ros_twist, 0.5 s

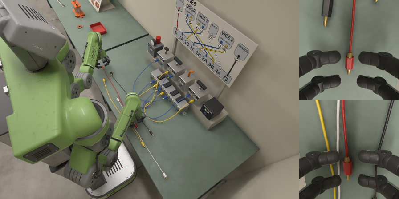R 305 -47 29, 0 0 -100, 100 4 0, 21, tips 18 -19 130, 18 19 131, -18 19 131, -18 -19 131. L 325 493 44, 0 0 -100, -100 2 0, 21, tips 18 19 131, 18 -18 131, -18 -18 131, -18 19 131. Base. Camera 114 -493 1049, 30 45 -84, 85 -53 2

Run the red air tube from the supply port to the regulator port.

right_twist: {linear: {x: 0.016, y: -0.001, z: -0.048}, angular: {x: 0.01, y: -0.01, z: 0.01}}
right_gripper: {position: 0.021}
right_thumb: {thumb_x: 0.000, thumb_y: 0.000, thumb_z: 0.000}
right_index: {index_x: 0.000, index_y: 0.000, index_z: 0.000}
right_middle: {middle_x: 0.000, middle_y: 0.000, middle_z: 0.000}
right_ring: {ring_x: 0.000, ring_y: 0.000, ring_z: 0.000}
left_twist: {linear: {x: -0.002, y: -0.001, z: -0.071}, angular: {x: 0.01, y: -0.01, z: -0.03}}
left_gripper: {position: 0.021}
left_thumb: {thumb_x: 0.000, thumb_y: 0.000, thumb_z: 0.000}
left_index: {index_x: 0.000, index_y: 0.000, index_z: 0.000}
left_middle: {middle_x: 0.000, middle_y: 0.000, middle_z: 0.000}
left_ring: {ring_x: 0.000, ring_y: 0.000, ring_z: 0.000}
cmd_vel: {linear: {x: 0.000, y: 0.000}, angular: {z: 0.000}}
